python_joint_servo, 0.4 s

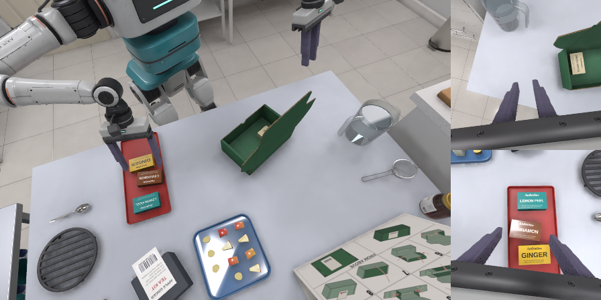R joints 101 79 -117 135 -122 79 97, 381 -365 856, 30 -22 -93, -58 -81 0, 103. L joints 121 52 -117 102 -84 74 48, 529 280 987, 28 1 -96, 1 -100 0, 30. Torso joints 334. Base. Camera 800 -339 1496, -36 29 -88, 68 73 -4
right.servo_j([1.763, 1.384, -2.035, 2.362, -2.135, 1.384, 1.689])
right.gripper.move(0.103)
left.servo_j([2.109, 0.912, -2.036, 1.779, -1.474, 1.288, 0.831])
left.gripper.move(0.030)
torso.move(0.334)
base.move(0.000, 0.000, 0.000)

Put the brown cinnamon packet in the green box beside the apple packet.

right.servo_j([1.640, 1.339, -2.082, 2.261, -2.257, 1.254, 1.714])
